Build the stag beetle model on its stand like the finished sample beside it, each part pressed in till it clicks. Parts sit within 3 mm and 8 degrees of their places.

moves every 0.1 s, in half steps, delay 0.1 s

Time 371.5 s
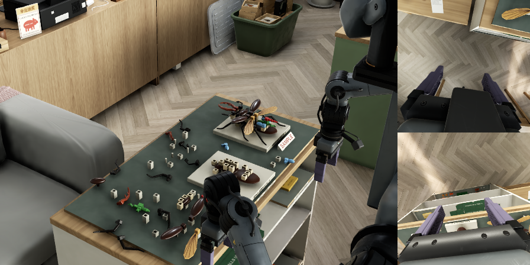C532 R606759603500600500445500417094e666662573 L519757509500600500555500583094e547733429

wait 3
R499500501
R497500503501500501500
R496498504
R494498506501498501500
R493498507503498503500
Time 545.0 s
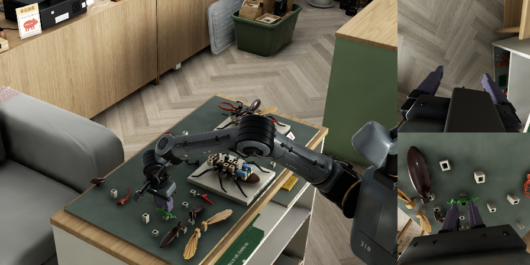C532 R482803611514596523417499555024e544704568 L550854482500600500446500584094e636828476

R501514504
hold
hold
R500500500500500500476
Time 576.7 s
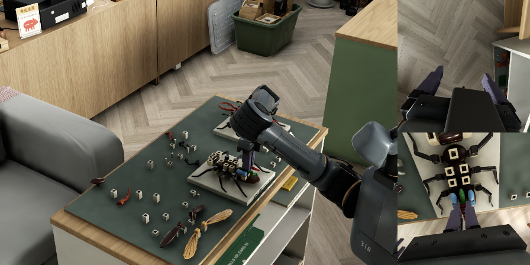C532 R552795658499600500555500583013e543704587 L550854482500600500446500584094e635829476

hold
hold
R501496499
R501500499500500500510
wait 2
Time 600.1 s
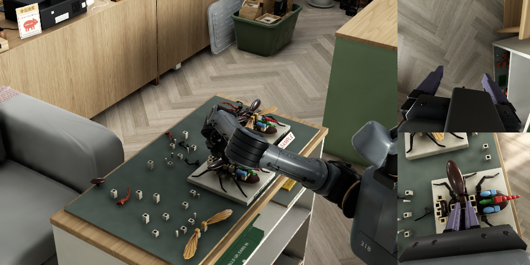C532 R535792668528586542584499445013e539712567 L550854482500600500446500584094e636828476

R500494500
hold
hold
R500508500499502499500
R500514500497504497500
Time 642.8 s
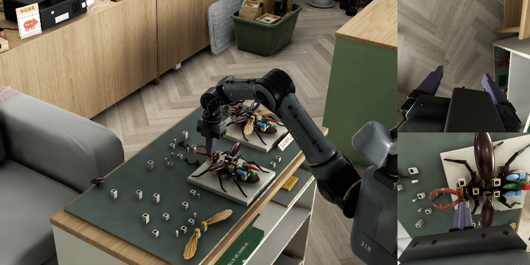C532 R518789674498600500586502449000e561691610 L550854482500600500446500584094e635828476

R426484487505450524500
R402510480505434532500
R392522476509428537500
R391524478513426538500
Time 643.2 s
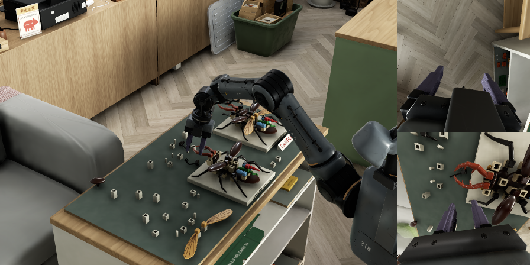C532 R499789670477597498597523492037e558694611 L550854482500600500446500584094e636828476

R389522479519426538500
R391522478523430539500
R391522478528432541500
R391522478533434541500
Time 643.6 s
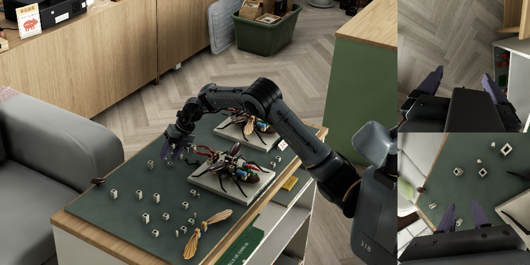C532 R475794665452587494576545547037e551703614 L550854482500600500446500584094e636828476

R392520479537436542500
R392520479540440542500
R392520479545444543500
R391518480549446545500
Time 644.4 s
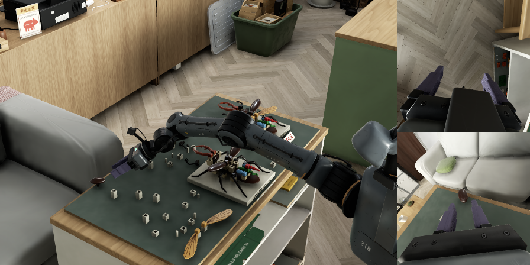C532 R429803655415552487490508599037e536734617 L550854482500600500446500584094e636828476

R470526496517488517500
hold
R499500501501500501500
R499500501
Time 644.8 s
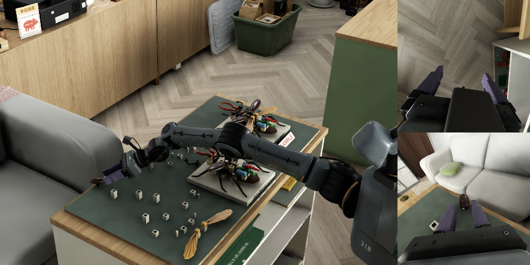C532 R425806655413547486484500599037e535741618 L550854482500600500446500584094e636828476

hold
R499502501
R487506502504500499500
R476512499508502497500
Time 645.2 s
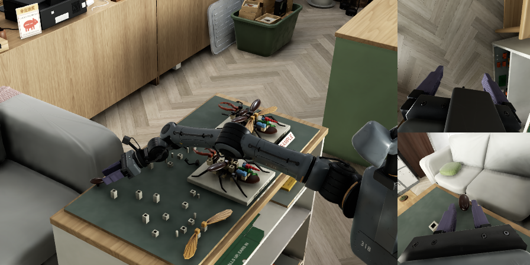C532 R424806655413547487484498599037e535742619 L550854482500600500446500584094e636828476

R470516496506502497500e491538492
R472516495e491550497
R480512497e499538501
R489506500e500522503
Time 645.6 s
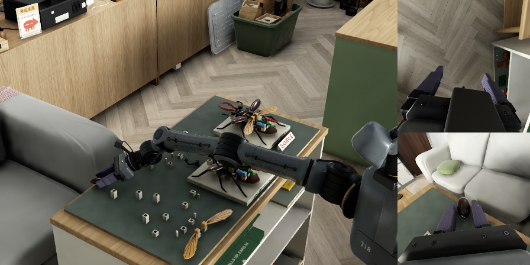C532 R418809654413549489485496599037e533751618 L550854482500600500446500584094e635828476

hold
hold
R500502500
R500502500500500500463
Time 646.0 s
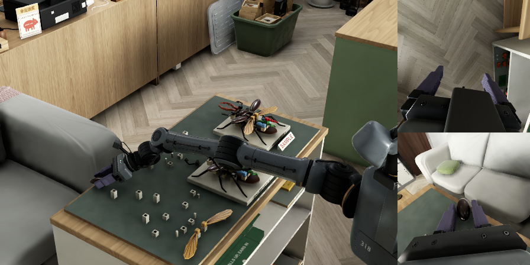C532 R417810654413549489485496599037e533752618 L550854482500600500446500584094e636828476

R500500500
hold
hold
hold
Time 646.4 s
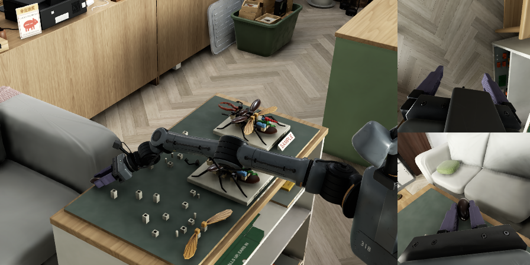C532 R417810654413549489485496599027e533752618 L550854482500600500446500584094e636828476

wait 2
R500494500
R500484500
R500476500e494488489
R499472499
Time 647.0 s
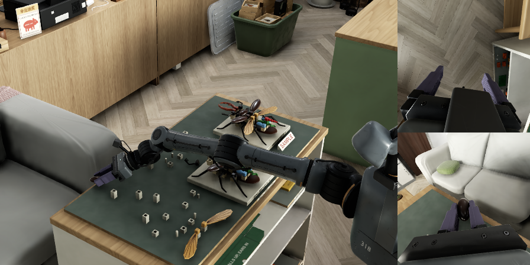C532 R418807654413549489485496599027e533750617 L550854482500600500446500584094e636828476

R499482499
hold
hold
hold
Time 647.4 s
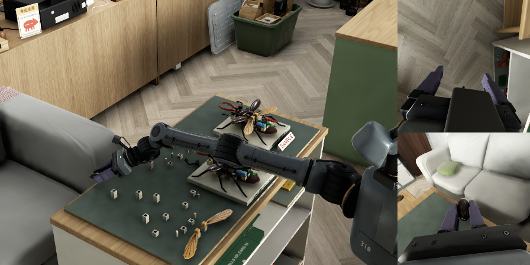C532 R418805654413549489485496599027e533749616 L550854482500600500446500584094e635828476

R521476490500490500500
R546454478500478500500
R577466466499464499500
R604488456499452499500
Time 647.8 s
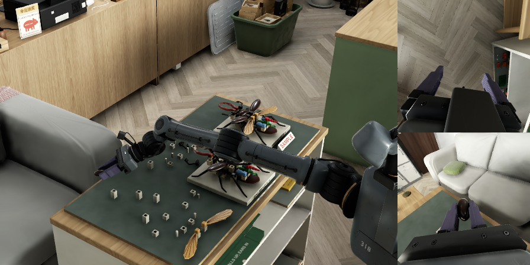C532 R427798650416549476470496595027e533741615 L550854482500600500446500584094e635828476

R601498459499454499500
R583500466497462497500e517496531
R572500469497468497500e523482542
R576500471499466499500e541462559
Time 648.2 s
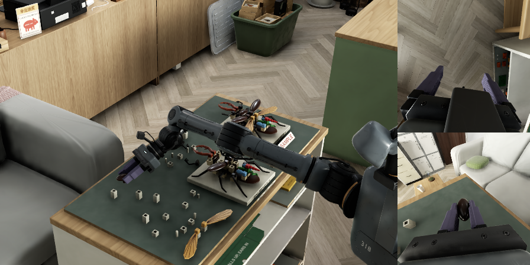C532 R446798642427549453444497583027e536738621 L550854482500600500446500584094e636828476

R589500466499460499500e558454575
R597502460497456497500e561464573
R591512460497458497500e550482557
R576522465499464499500e536498543
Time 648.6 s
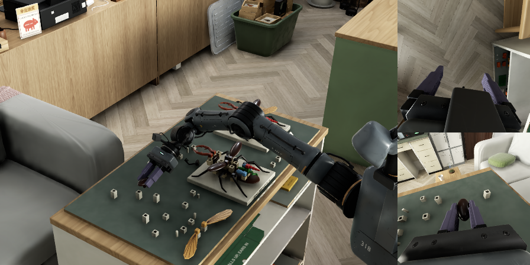C532 R466799635444549433423499563027e548730635 L551854483500600500446500584094e636828476

R546518478500478500500e522502527
hold
R503500500
hold
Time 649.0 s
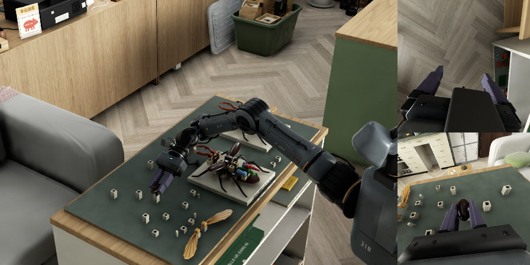C532 R472801632451549428417499556027e551730638 L550854482500600500446500584094e636828476

hold
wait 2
R500500503
hold
hold
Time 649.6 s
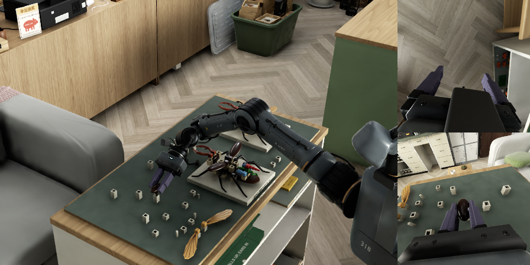C532 R471801632451549428417499556027e551731638 L550854482500600500446500584094e635828476

hold
R500504497503498506500
R500508497506498511500e506490500
R501510499504500510500e513490510
R500512500e510500510
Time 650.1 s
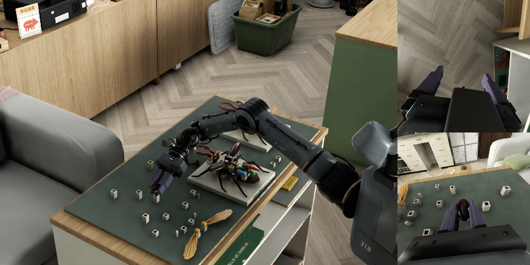C532 R471802632450549429417494555027e551730638 L550854482500600500446500584094e635828476

R500514500e506506508
R500514500e506506508
hold
R501502499
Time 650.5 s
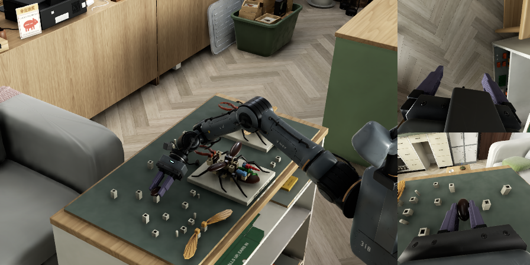C532 R471805632448548429417492555027e553730641 L550854482500600500446500584094e635828476

hold
hold
R501500499500498500510
R501500499500498500509
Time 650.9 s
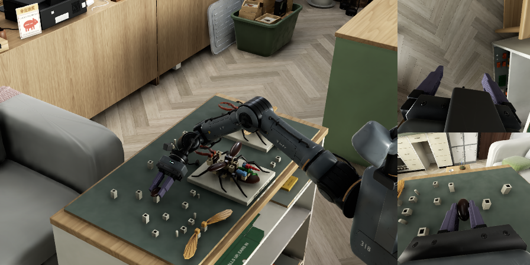C532 R471805632449548429417492555027e553730640 L550854482500600500446500584094e636828476

hold
hold
hold
hold
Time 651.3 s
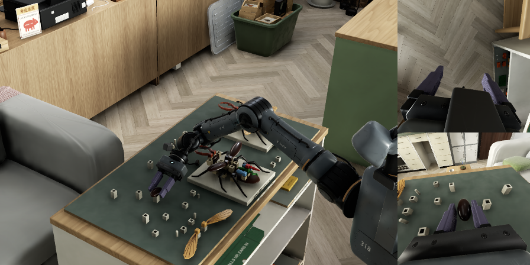C532 R472805632449548429417492555036e553731641 L550854482500600500446500584094e636828476

R506492511
R517480528e523490517
R522464532500502497528e524478512
R513446521500504494500e515462496
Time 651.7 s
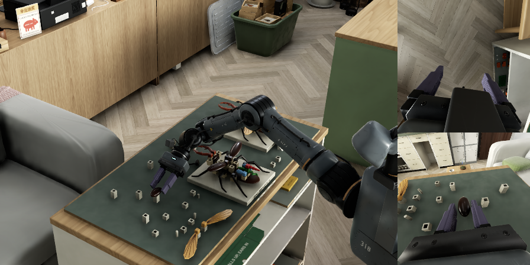C532 R475801636449549429417493555036e556728643 L550854482500600500446500584094e636828476

R499450507503514489500
R490472496503532480500
R490494493502544475500
R493502496505548472500e485426415
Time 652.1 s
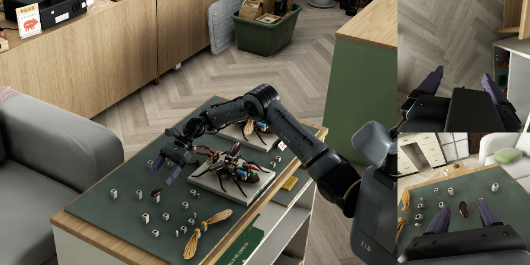C532 R473794637442557442430502571064e556713633 L550854482500600500446500584094e636828476

R494504497504550470500e477436403
R493502496504552470500
R493502496504550470500
R496504496504550470500
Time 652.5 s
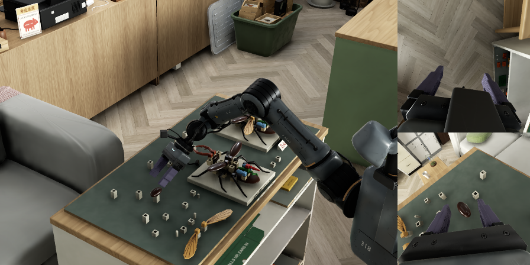C532 R472794636439572467464512593064e552700613 L550854482500600500446500584094e636828476

R499504496505550472500
R499502496507550470500
R499500496504550470500
R500500494504550470500
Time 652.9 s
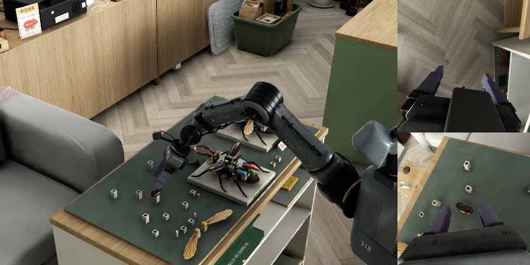C532 R472795635449585491505513599064e551695594 L550854482500600500446500584094e636828476

R500502494504550470500e495498445
R500500494504550470500
R503504494504546473500
R503510494504542476500
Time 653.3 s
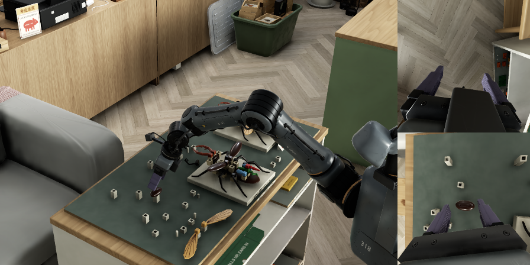C532 R472796634469595510542505590064e549696584 L550854482500600500446500584094e636828476

R503512494503530483500
hold
R500502500500502497500
hold
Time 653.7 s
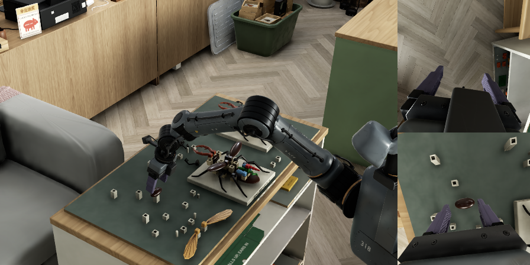C532 R472797633478597514554500584064e547698583 L550854482500600500446500584094e636828476

R500500500500500500500
R499508501499502501500
R497524506496504504500
R494534509496502504500
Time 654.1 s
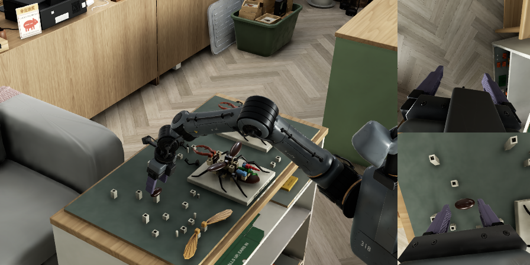C532 R472800634478597513556502583064e546699584 L550854482500600500446500584094e636828476

R492532506
R492526503499500501500
R496518501
R499510501
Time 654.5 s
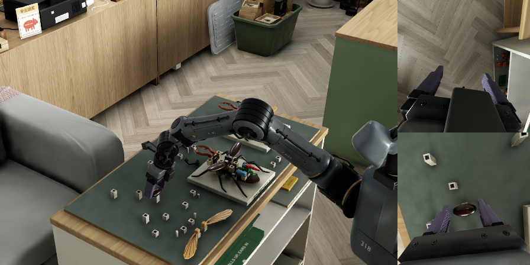C532 R471805635477596512556503583064e544702586 L550854482500600500446500584094e636828476

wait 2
R500500500500500500460
R500500500500500500460
R500500500500500500460
hold
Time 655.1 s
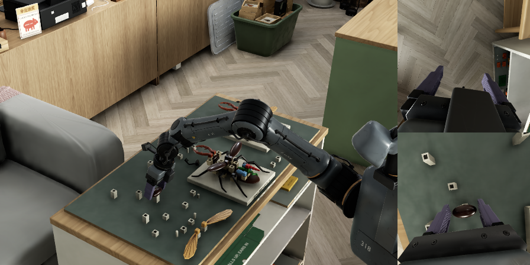C532 R471806635476596512556503583059e543703586 L550854482500600500446500584094e636828476

R500500500500500500460
R500500500500500500490
R500498500500500500490
R500492500500500500490
R500484500
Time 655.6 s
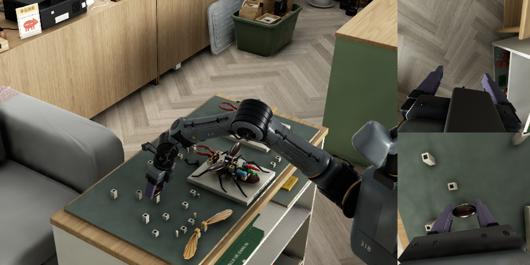C532 R471805635477596512556503583053e544702586 L550854482500600500446500584094e636828476

R500476500
R500472500
R500482500
hold
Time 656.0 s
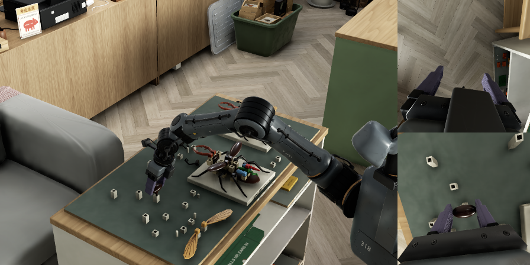C532 R471800635476596512556503583053e545700586 L550854482500600500446500584094e636828476

hold
hold
hold
R540486528e520480508
R580474555e537462514
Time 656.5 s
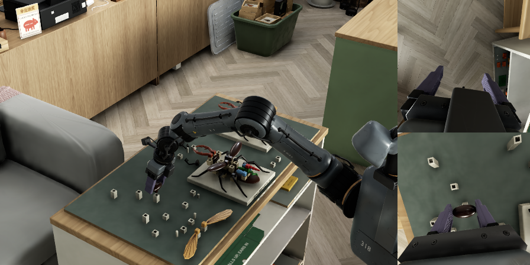C532 R474799637476596512556503583052e547698586 L550854482500600500446500584094e636828476

R597470566500500497500e538460515
R597472566e536466515
R593470565
R593470565
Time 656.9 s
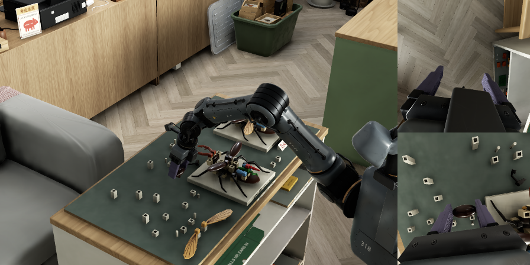C532 R492793650477597512556503583052e554692589 L550854482500600500446500584094e636828476

R596470565
R596472565500500497500
R593472565
R590474562e516492521
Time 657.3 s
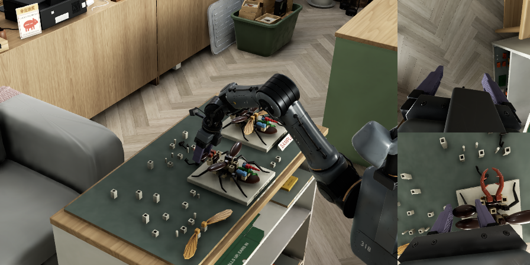C532 R516786666478597512556502583052e562686594 L550854482500600500446500584094e635828476

R576488551e502502518
R553510537501500499500e496506521
R529538519
R509552506501500499500
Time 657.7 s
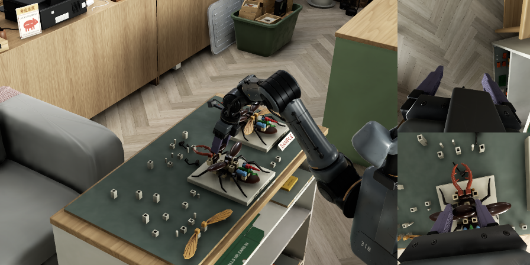C532 R528788674479597512556502583052e562687599 L550854482500600500446500584094e636828476

R500538500
hold
hold
hold
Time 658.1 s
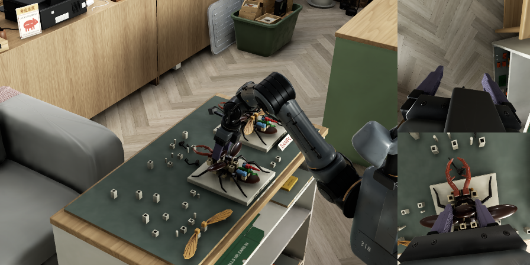C532 R528793674479597513556501583052e559689600 L550854482500600500446500584094e636828476

R499506499500502500500
R499510499
R500512500501502501500
R501512501
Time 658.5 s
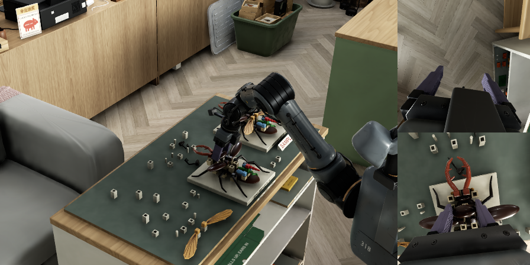C532 R528795674479597513557501582052e559689600 L550854482500600500446500584094e636828476

R501514501
R499514501
R497524500
R496532501
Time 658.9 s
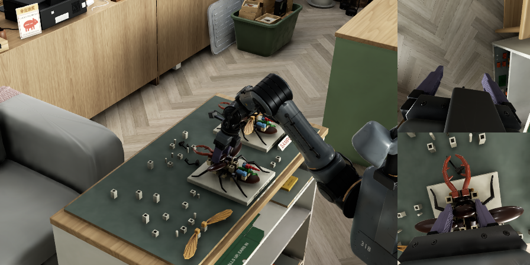C532 R528797675479597514557501582053e557691601 L550854482500600500446500584094e636828476

R497534500
R497530500
R500516500
R501502499
